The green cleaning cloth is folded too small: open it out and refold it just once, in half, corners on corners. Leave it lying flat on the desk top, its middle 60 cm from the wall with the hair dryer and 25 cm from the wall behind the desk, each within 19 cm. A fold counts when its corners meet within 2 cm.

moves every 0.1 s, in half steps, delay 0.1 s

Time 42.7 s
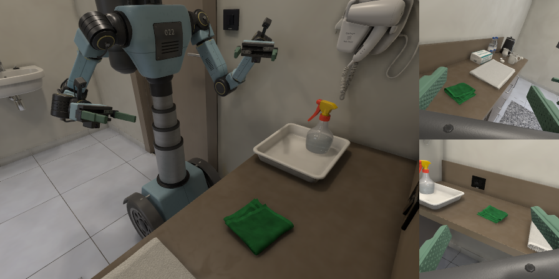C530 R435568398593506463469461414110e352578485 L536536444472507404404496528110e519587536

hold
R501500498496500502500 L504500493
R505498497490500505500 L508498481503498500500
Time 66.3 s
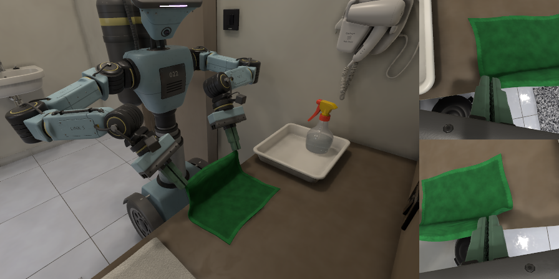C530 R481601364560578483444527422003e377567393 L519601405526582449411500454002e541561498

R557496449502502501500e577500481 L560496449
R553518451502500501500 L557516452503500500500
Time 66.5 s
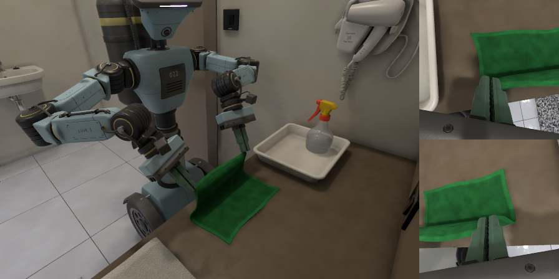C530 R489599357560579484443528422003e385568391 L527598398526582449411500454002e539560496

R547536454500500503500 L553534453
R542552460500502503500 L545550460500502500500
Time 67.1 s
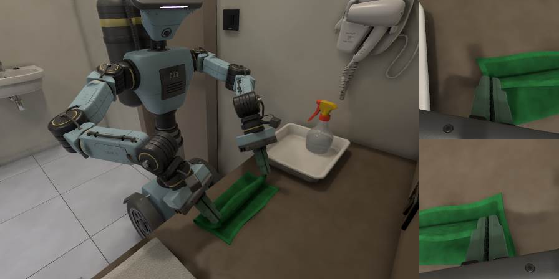C530 R503613345558581486443528423003e405572390 L541612386525583451411500455002e528566488

R508526491 L512526492
L505514497500500500500
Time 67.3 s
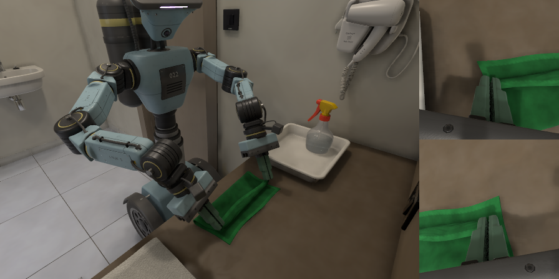C530 R504617344557581486442527423003e408574390 L542616385525584451411500455002e524567486

hold
R498500499
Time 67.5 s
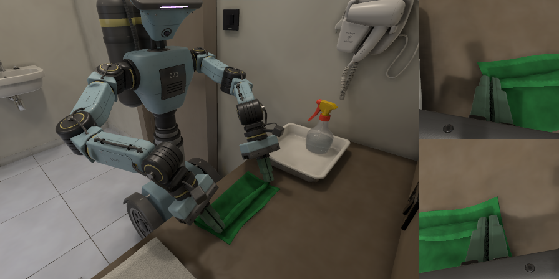C530 R504618344557581486442527423003e409575390 L543617384524584451411500455002e523568486

hold
L502498501
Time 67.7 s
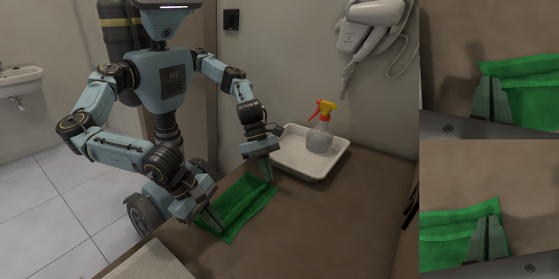C530 R504618344557581486442527423003e409575390 L543617384524584451411500455002e523568486

L500488503
L499476502
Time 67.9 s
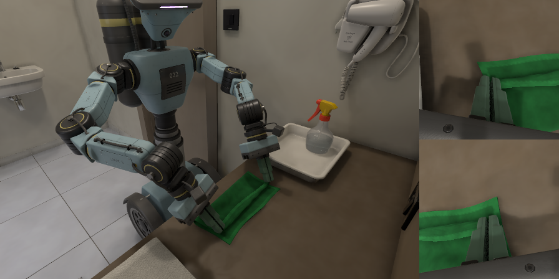C530 R504618344557581486442527423003e409575390 L543616384524584451411500455002e523568486

L498464499
L501462496
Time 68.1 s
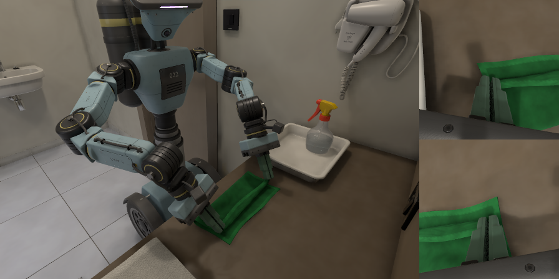C530 R504618344557581486442527423003e409575390 L542613384524584451411500455002e524567486

L507478492
L511502491498500499500
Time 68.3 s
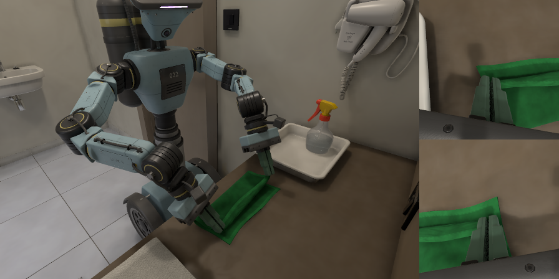C530 R504618344557581486442527423003e409575390 L543609384524584451411500455002e524565486

L511526496
L507540501
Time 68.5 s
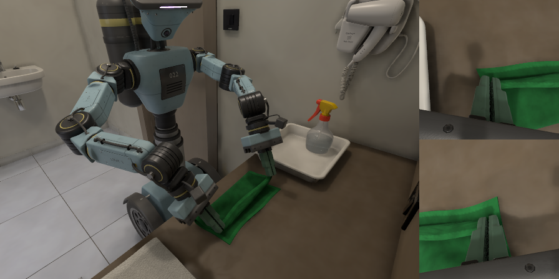C530 R504618344557581486442527423003e409575390 L544611383525583450411499455002e522564484

L504534501
L502522501
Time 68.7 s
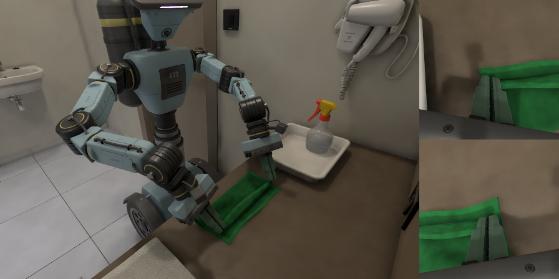C530 R504618344557581486442527423003e409575390 L544615383525583450411499455002e521566484

hold
hold
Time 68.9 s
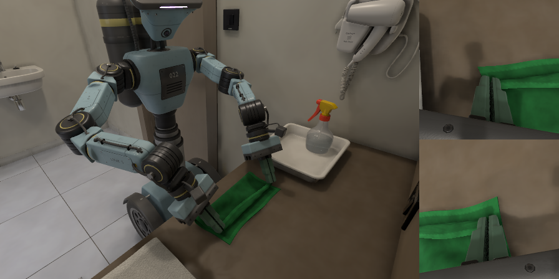C530 R504618344557581486442527423003e409575390 L544617383525583450411500455002e521568484

hold
R498500499502500501525 L502500501498500499525
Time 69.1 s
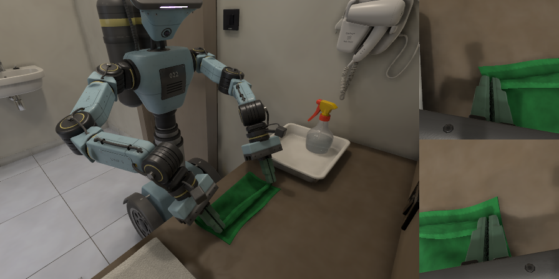C530 R504618344557581486442527423003e409575390 L544617383525583450411500455002e521568484

hold
R500498500 L502502501
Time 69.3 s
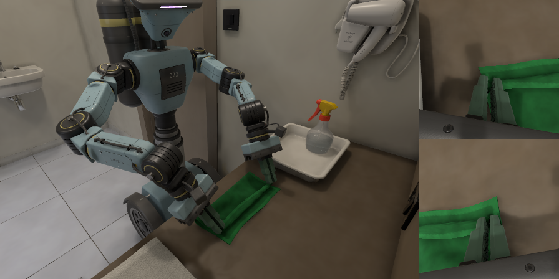C530 R504618344557581486442528423012e409575390 L545617383525583449411500455014e521568485

hold
R500494500 L497496500
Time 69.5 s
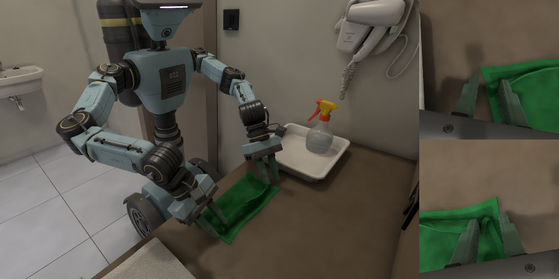C530 R504618344557581486442528423028e409575390 L545617383525583449411500455027e522568485

R496478499 L500478506
R489458501497500500500 L500458513e534474513
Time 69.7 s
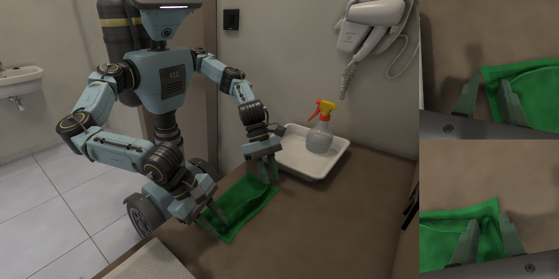C530 R504617344557581486442527423028e409574390 L544616383525583450411500455027e522568485

R476438503492502503500 L495438522500498500500e544464522
R465426507485502508500 L487428531
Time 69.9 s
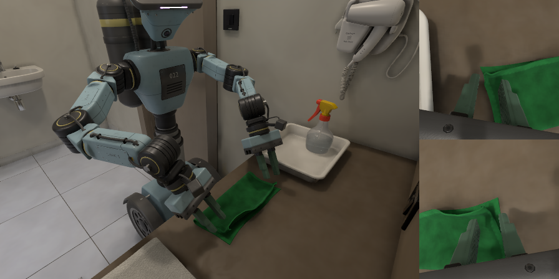C530 R502611344557581485442526423028e407573390 L544611385525582449411500455027e526566487

R453426512481502510500 L479426537500498500500
R448434518480502512500e446464498 L472436545498496499500
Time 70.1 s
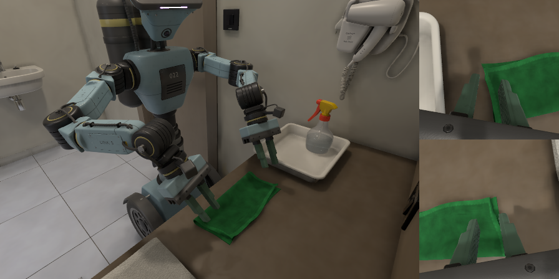C530 R498603345554582479440519422028e403569389 L543602389526582450411500454027e531562490

R439442522481502513500e443466502 L464442548
R439452525482502511500e446474504 L462452547500498500500
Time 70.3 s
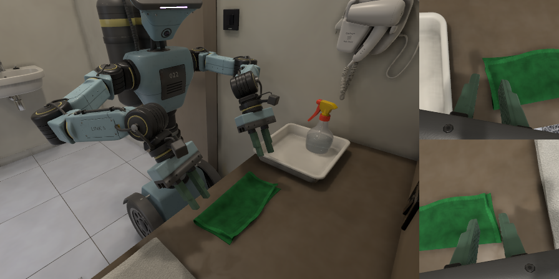C530 R492596347550582472439510421028e397565389 L539596394527582449412500453027e536558494

R453468521488502508500 L469468536500498500500
R472484511493502505500 L479484521
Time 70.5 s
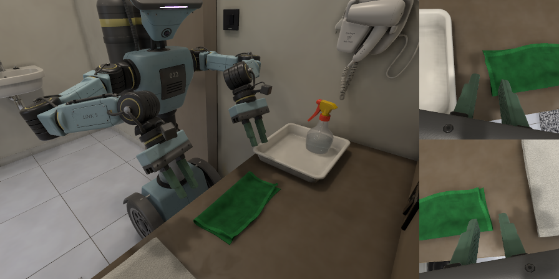C530 R485591350546582466438503421028e391562389 L535591399528582449412500452027e540556497

R489494504497500503500 L491494508
hold
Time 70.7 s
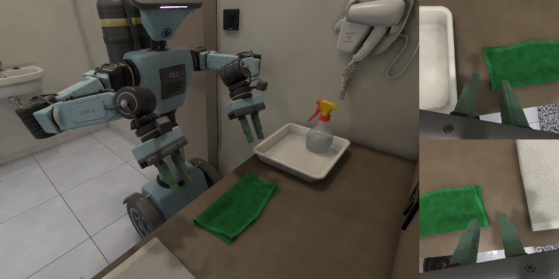C530 R483590350545582464438500422028e388562390 L533589401528581449412500452027e541554498

hold
hold
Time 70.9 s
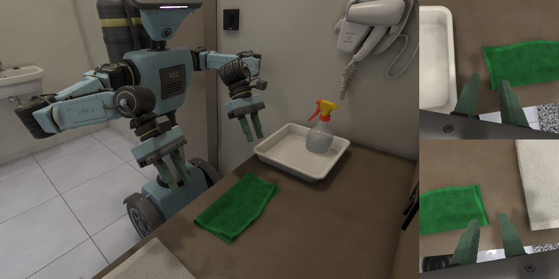C530 R483590350545582465438500422028e388561390 L533589401528582449412500452027e541554499

hold
L503508487500500500497
L508518470500500500496
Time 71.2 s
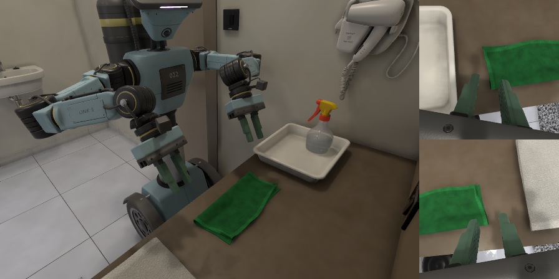C530 R483590350545582465438500422028e388561390 L533589401528582449412500452027e541554498

L511532454498500499497
L516540445
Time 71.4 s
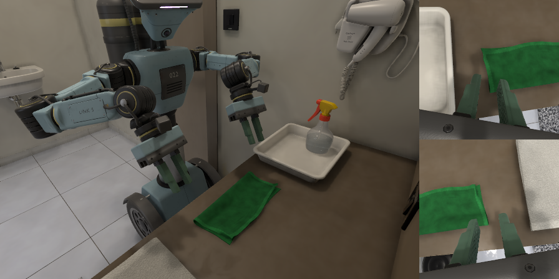C530 R483590350545582465438500422028e388561390 L534591397528582450412500452023e539555496

L518548445496500499497
L522552450
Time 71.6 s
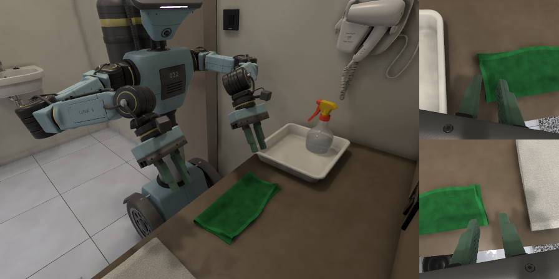C530 R483590350545582465438500422028e388561390 L536595392528581449412500452021e534557492

L525558456497500497497
L527558462497500497500
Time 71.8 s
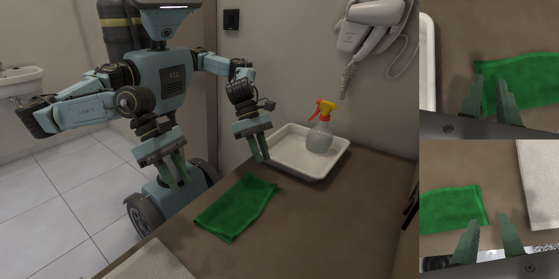C530 R483590350545582465438500422028e388561390 L538601386528581448412500452018e529561489

L525556474497500497497
L521548481
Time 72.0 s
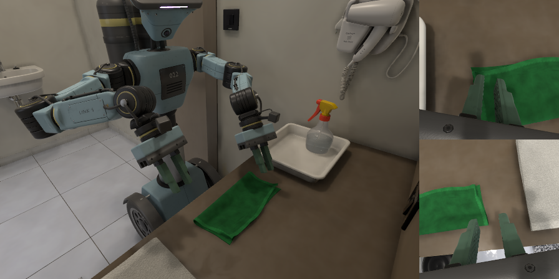C530 R483590350545582465438500422028e388561390 L541607382529580448412500452015e523564485

L515538489500500500497
L510528495
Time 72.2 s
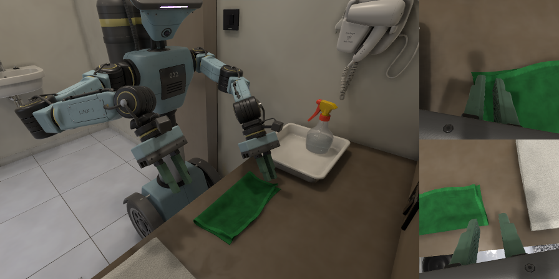C530 R483590350545582465438500422028e388561390 L543613380529580447412500452012e518566483

L511522502500500500497
L515518505
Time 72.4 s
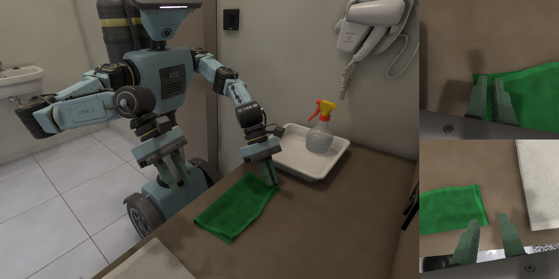C530 R483590350545582465438500422028e388561390 L544616379529580448412500452009e514567481

L515514507498500499505
L510510506
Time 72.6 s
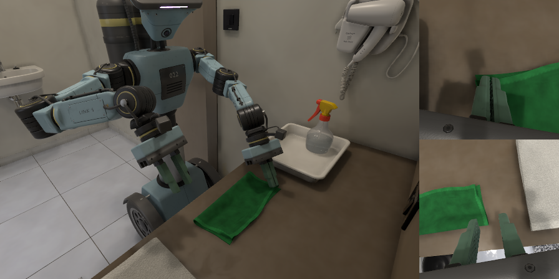C530 R483590350545582465438500422028e388561390 L546618380529580447412500452002e514568482

L513506506
L512504505
